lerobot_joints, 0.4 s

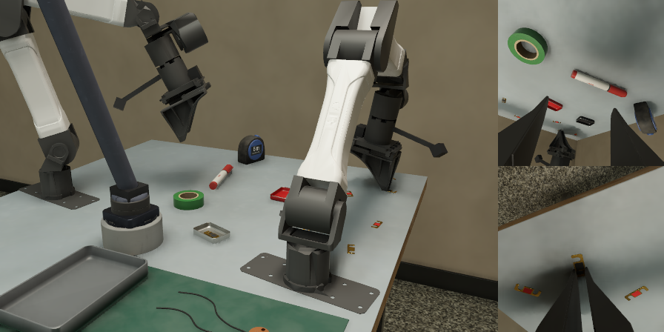R joints 7 37 78 63 81 -84, 486 -267 813, 0 16 -99, -100 -2 0, 11. L joints 42 -15 118 51 83 -11, 253 110 925, 24 -37 -90, 82 57 -2, 75. Camera -491 -579 1173, 78 54 -31, 57 -82 0
{"right_j1.pos": 6.7, "right_j2.pos": 37.4, "right_j3.pos": 78.5, "right_j4.pos": 63.2, "right_j5.pos": 81.0, "right_j6.pos": -84.3, "right_grip.pos": 15, "left_j1.pos": 42.2, "left_j2.pos": -15.0, "left_j3.pos": 118.0, "left_j4.pos": 51.5, "left_j5.pos": 83.3, "left_j6.pos": -11.3, "left_grip.pos": 100}

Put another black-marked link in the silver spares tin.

{"right_j1.pos": 3.6, "right_j2.pos": 36.7, "right_j3.pos": 79.3, "right_j4.pos": 63.0, "right_j5.pos": 75.5, "right_j6.pos": -86.6, "right_grip.pos": 11, "left_j1.pos": 42.2, "left_j2.pos": -15.0, "left_j3.pos": 118.0, "left_j4.pos": 51.5, "left_j5.pos": 83.3, "left_j6.pos": -11.3, "left_grip.pos": 100}
